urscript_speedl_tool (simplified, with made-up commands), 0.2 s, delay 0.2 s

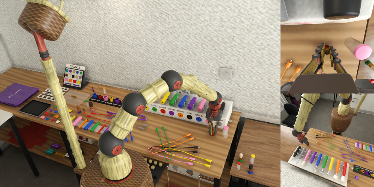R 341 1288 1348, 0 100 0, 89 0 -45, 12. Base. Camera 1319, -6 57 82, 99 11 0

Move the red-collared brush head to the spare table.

speedl(in_tool([-0.091, 0.066, -0.088, 0.00, 0.00, 0.00]), a=5)
rq_move(238)
set_base([0.000, 0.000, 0.00])
